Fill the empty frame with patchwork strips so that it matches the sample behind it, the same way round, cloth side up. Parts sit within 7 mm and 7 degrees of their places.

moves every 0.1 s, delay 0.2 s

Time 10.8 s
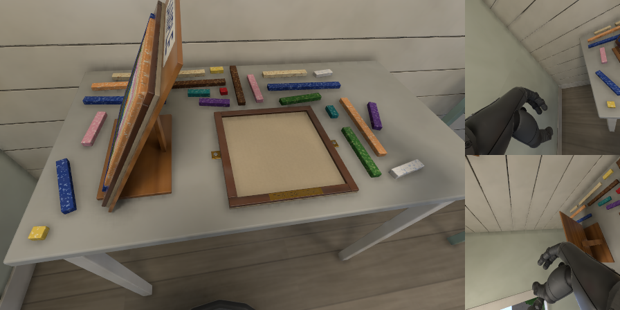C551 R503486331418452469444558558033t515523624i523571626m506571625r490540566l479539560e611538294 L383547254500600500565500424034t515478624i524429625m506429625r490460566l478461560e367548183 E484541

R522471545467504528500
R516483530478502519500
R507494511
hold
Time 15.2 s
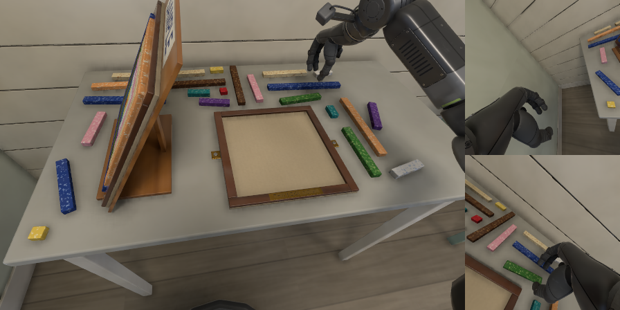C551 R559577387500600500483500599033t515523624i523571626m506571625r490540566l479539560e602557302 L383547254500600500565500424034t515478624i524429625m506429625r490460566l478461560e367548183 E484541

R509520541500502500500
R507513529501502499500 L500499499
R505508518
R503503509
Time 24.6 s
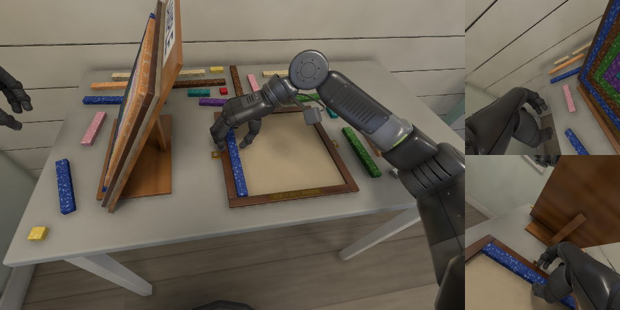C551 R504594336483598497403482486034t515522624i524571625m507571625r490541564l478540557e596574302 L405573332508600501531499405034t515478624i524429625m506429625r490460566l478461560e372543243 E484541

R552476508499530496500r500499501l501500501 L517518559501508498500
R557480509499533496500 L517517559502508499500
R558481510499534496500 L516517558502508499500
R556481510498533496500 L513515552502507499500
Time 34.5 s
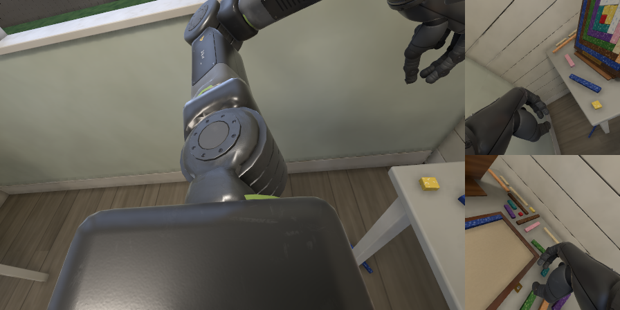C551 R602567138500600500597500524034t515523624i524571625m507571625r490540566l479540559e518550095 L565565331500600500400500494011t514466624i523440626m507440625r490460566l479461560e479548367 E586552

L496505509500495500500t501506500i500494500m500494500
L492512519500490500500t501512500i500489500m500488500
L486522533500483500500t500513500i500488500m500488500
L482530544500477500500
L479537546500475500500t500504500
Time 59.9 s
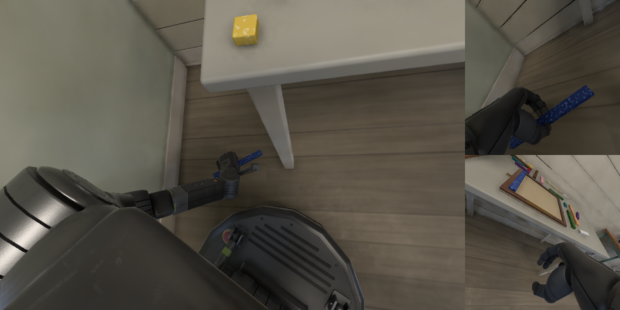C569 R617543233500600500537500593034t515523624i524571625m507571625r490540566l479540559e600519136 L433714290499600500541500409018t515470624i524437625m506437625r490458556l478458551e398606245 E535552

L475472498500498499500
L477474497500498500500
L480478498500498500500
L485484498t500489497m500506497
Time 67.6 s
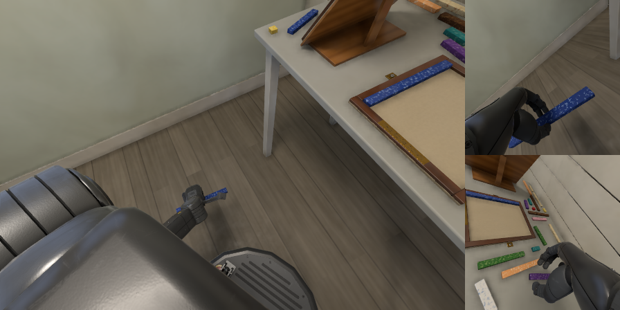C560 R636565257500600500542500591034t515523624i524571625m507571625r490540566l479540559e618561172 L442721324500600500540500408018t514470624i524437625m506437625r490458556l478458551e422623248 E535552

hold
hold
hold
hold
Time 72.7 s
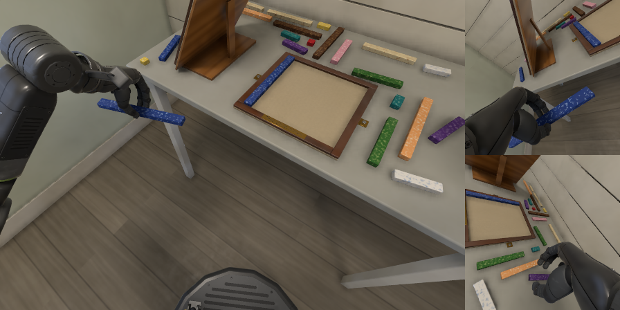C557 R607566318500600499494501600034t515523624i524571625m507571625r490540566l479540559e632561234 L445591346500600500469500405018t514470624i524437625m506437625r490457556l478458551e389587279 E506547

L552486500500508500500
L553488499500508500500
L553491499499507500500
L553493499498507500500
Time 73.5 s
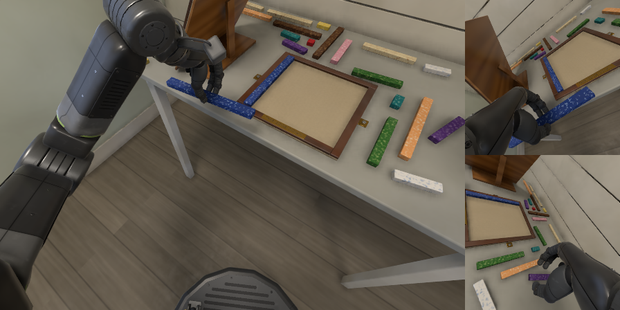C557 R607567318500600499494501600034t515523624i524571625m507571625r490540566l479540559e632561234 L488584346499600496450496414018t514470624i524437625m506437625r490457556l478458551e420583301 E506547

L553504496495504501500e541486513
L554505496495504502500e533476514
L553506496494503502500e530467514
L551508497494502502500e533471510
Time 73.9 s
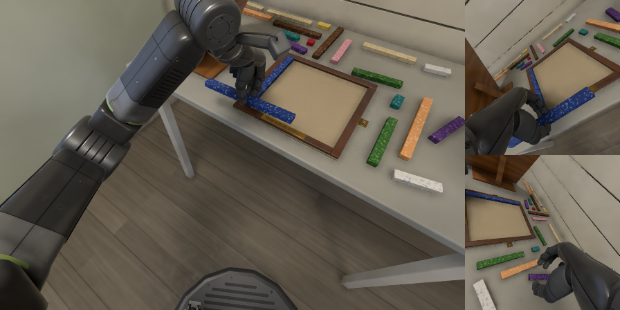C557 R607566318500600499494501600034t515523624i524571625m507571625r490540566l479540559e632561234 L510586344496599489445489417018t514470624i523437626m506437625r490457556l478458551e436577307 E506547

L546510497495501501500e536483504
L540513496496501501500
L527513497498501500500
L514512498499501500500
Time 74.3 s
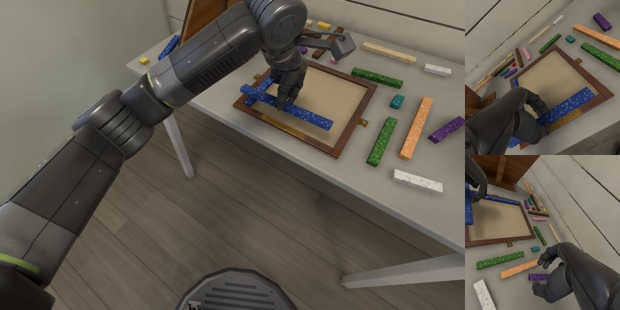C557 R607566318500600499494501600034t515523624i524571625m507571625r490540566l479540559e631561234 L530590343492598481443480420018t514470624i523437626m506437625r490457556l478458551e450569309 E506547

L504507499
hold
L499499499
hold
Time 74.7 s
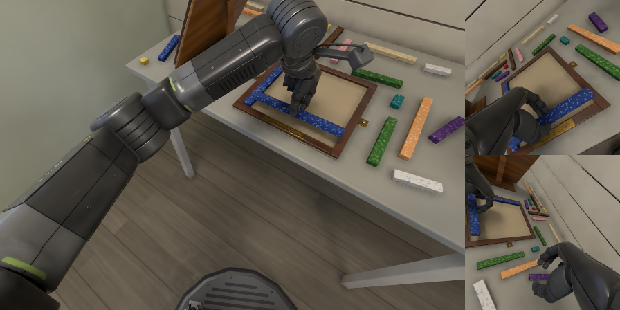C557 R606566318500600500494500600034t515523624i524571625m507571625r490540566l479540559e631561234 L534594342492598481443479421018t514470624i523437626m506437625r490457556l478458551e454570309 E506547

hold
hold
L498498499
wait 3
L499501499501499499500
L499504498
L498507498501499499500
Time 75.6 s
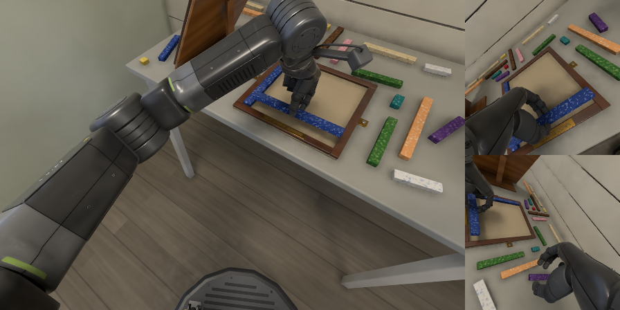C557 R607566318500600500494500600034t515523624i524571625m507571625r490540566l479540559e631561234 L534594342492598481443480420018t514470624i523437626m506437625r490457556l478458551e453570308 E506547

L498508499
L499510499
L499510499
L497507501
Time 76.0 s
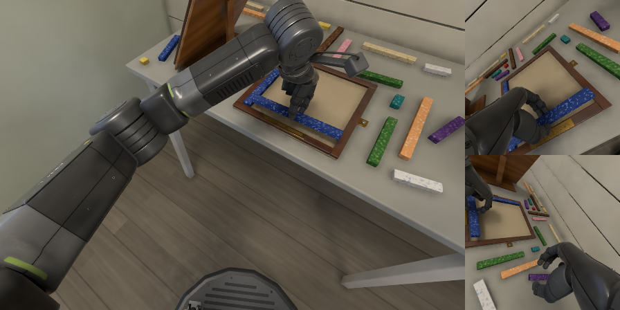C557 R607566318500600500494500600034t515523624i524571625m507571625r490540566l479540559e631561234 L533597342493598482444481420018t514470624i523437626m506437625r490457556l478458551e452573308 E506547

L495503502
L496502501501500501500
L498502500502500502500
L500502499502500503500
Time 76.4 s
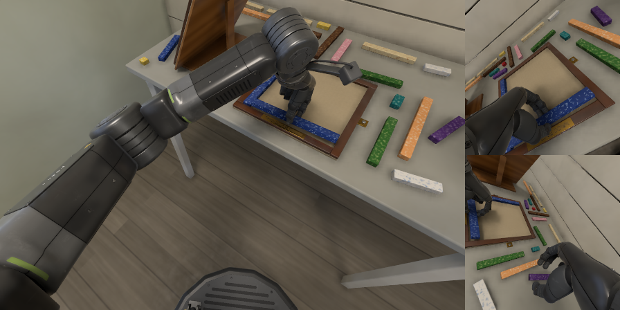C557 R607566318500600500494500600034t515523624i524571625m507571625r490540566l479540559e631561234 L533600343493598482443481420018t514470624i524437626m506437625r490457556l478458551e451574308 E506547

L500502499502500503500
hold
hold
hold
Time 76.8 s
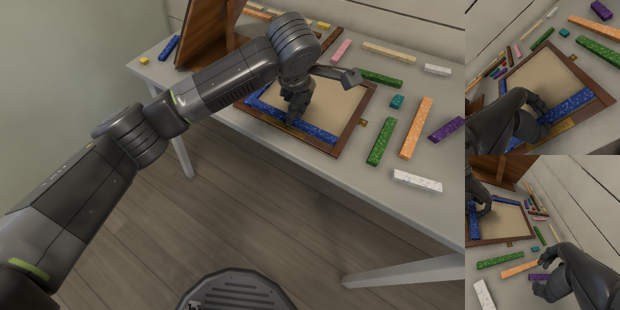C557 R607566318500600500494500600034t515523624i524571625m507571625r490540566l479540559e631561234 L533601343489598484444481419018t514470624i524437626m506437625r490457556l478458551e452574307 E506547

R499503503500496500500 Lt500491498i499504499m500504499
R500508508500490500500 L499498499t500497500i500501500m500501500
R501517514500482500500 Lt500501500i500499500m500499500
R502523519500476500500 L498497499t500501500i500499500m500499500
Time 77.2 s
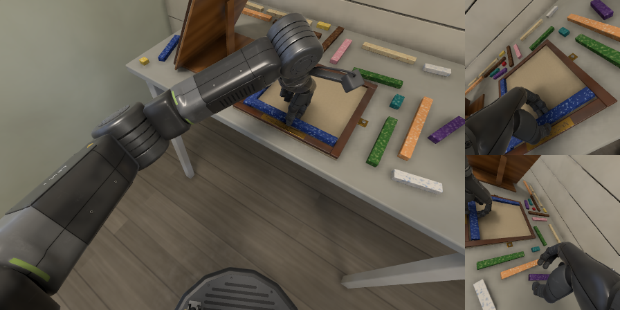C557 R607568319500600499490501599034t515523624i524571625m507571625r490540566l479540559e631563235 L533601343489598484444481419018t514470624i523437626m507436625r490457556l478458551e452574308 E506547

R502527523501472500500 L497498497t500502500i500498500m500498500
R502527524501471500500 L496498495t500502500i500497500m500498500
R502527524501471500500 L495499493t500505500i500493500m500495500r500501501l500501501
R502525522500473499500 L495499493t500505500m500495500r500503503
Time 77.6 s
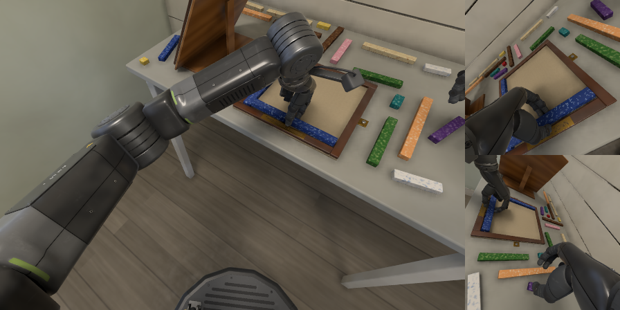C557 R608577327500600500457500590034t515523624i524571625m507571625r490540566l479540559e627569242 L532601342489598485444481419023t514472625i524435626m507434626r490457556l478458551e452574307 E506547

R502521519501477499500 Lr500502506l500501504
R501517515501481500500 Lt501502500m500498500l501501504
R501512510500486500500 L500498500l501501506
R500507506500491499500 L501496501r500500502
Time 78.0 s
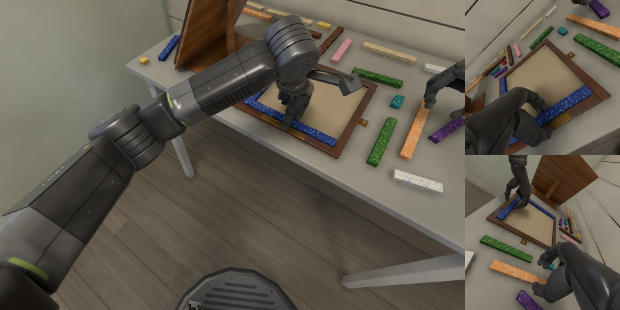C557 R609588336500600500428500569034t515523624i524571625m507571625r490540566l479540559e622572254 L531601340489598485444481419033t514477625i524428626m507429626r490460560l478460553e450575307 E506547

L501487501r500500502l500501504
L498478500r500500502l500500502
R499498499501500500500 L486471499501499499500r500500502e491485506
L471469499501498499500r500500502e473479508
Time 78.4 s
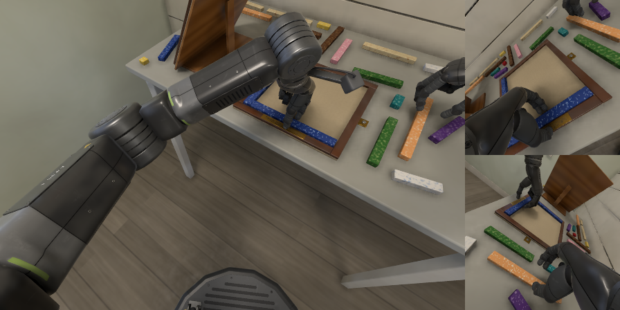C557 R609591338500600500420500561034t515523624i524571625m507571625r490540566l479540559e620572257 L532598341489598484444481419034t515477625i524428626m507428626r490460563l479461559e452572308 E506547

L453476499502496499500r500500502e454481507
L441484499502495499500m500501500e441485502
L434489498502495499500e437493496
L434488498502496498500e441498490
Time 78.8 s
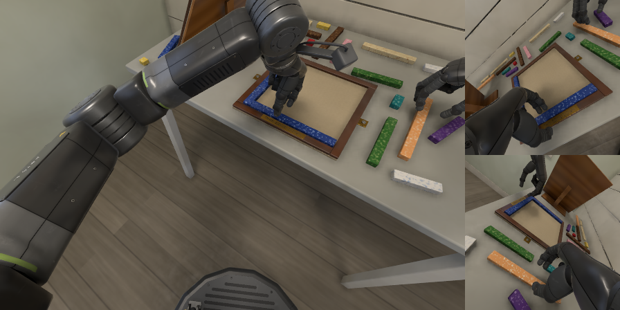C557 R609591339500600500420500561034t515523624i524571625m507571625r490540566l479540559e620572257 L518588341491599487447484417034t515477625i524428626m507428626r490460566l478461559e434565310 E506547

L433488498502495499500e443501484
R500498499 L434489498501495499500e445500480
L435489498502495499500
L434490498502495499500
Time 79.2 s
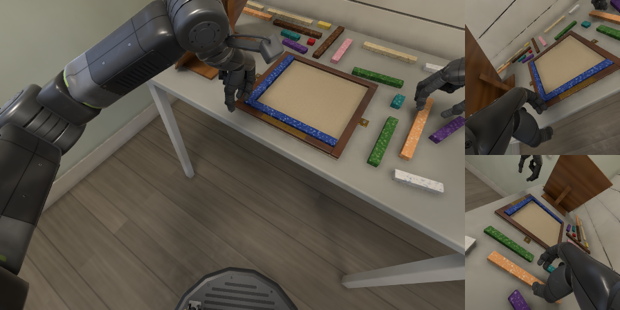C557 R610591339500600500420500561034t515523624i524571625m507571625r490540566l479540559e621572257 L492584340494599490453488413034t515477625i524428626m507429626r490460566l479461559e411565304 E506547

L434489498502496499500
L434488498502496499500
L434489498502495499500
L435489498502495499500
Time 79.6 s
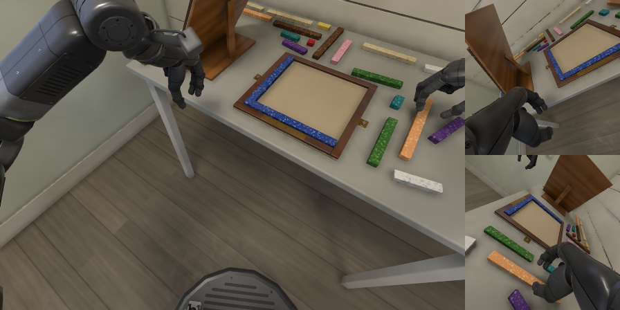C557 R610591339500600500420500561034t515523624i524571625m507571625r490540566l479540559e621572257 L466579340497600493458492410034t515477625i524428626m507429626r490460566l479461559e389564292 E506547

L435489498502495500500
L435488498503495500500
L435488498503495499500
L437489498502495499500
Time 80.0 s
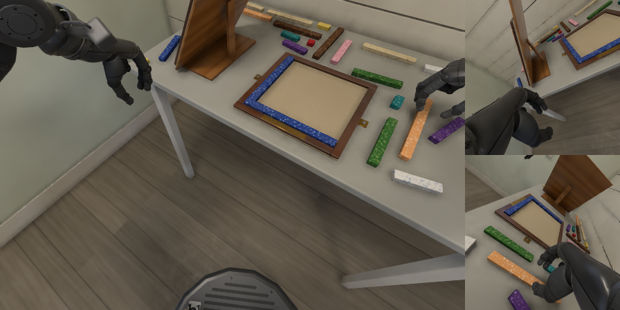C557 R610591339500600500420500561034t515523624i524571625m507571625r490540566l479540559e621572257 L439575340498600496465495407034t515477625i524428626m507429626r490460566l479461559e373560274 E506547

L444490498502496499500
L454492498502496500500
L466494499
L479496499501498500500
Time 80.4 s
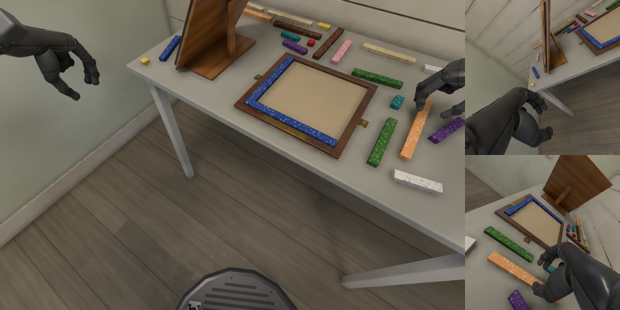C557 R610591339500600500420500561034t515523624i524571625m507571625r490540566l479540559e621572257 L415571340500600499471499404034t515477625i524428626m507429626r490460566l479461559e365554258 E506547

L489497499
hold
hold
hold
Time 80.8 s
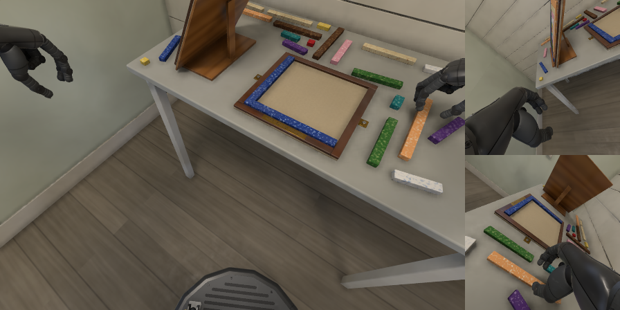C557 R610591339500600500420500561034t515523624i524571625m507571625r490540566l479540559e621572257 L407570339500600500473500404034t515477625i524428626m507429626r490460566l479461559e363552254 E506547

hold
hold
R501499499 L502500499
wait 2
R501499499
hold
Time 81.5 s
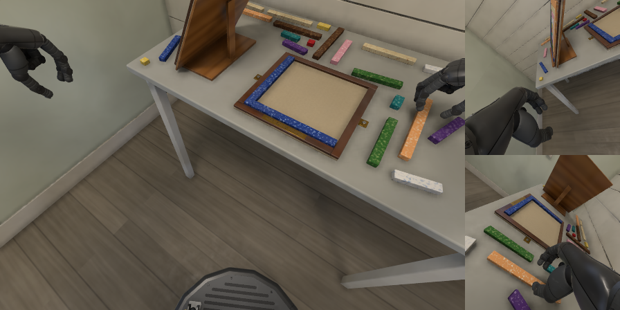C557 R610591339500600500420500561034t515523624i524571625m507571625r490540566l479540559e621572257 L408570339500600500473500404034t515477625i524428626m507429626r490460566l479461559e363552254 E506547

R500500499t500499500i499501500m500501500
R500506499
R500513499i500501500
R500521499
R500525499
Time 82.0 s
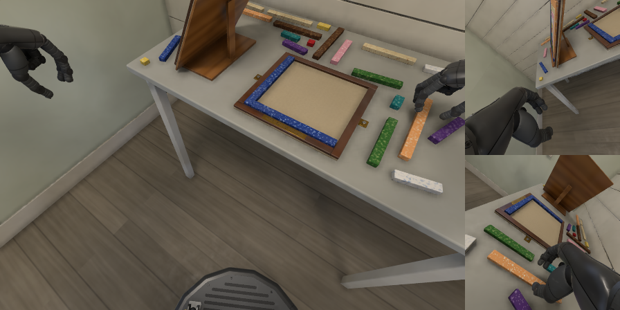C557 R610594339500600500421500561035t515522624i523572625m507572625r490540566l479540559e621573257 L408570339500600500473500404034t515477625i524428626m507429626r490460566l479461559e363552254 E506547

R500522499
R500513499
R500505499
hold
